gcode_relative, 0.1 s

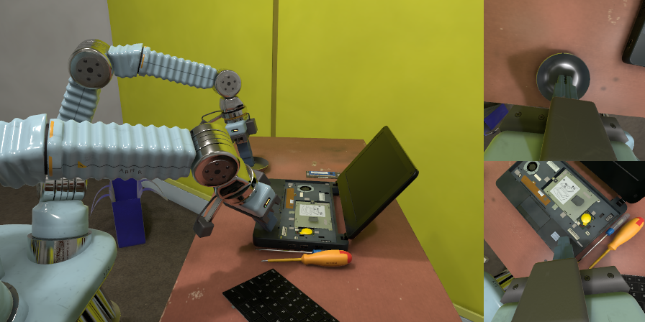R 636 -53 40, 35 51 -79, 82 -58 0, 0. L 563 289 22, 25 -1 -97, -4 -100 0, 3. Camera 666 -682 415, -11 92 -37, 99 12 -1

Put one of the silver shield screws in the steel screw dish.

T2 G91 G1 X0.0 Y0.0 Z0.0 A0.0 B0.0 C0.0 S0.0
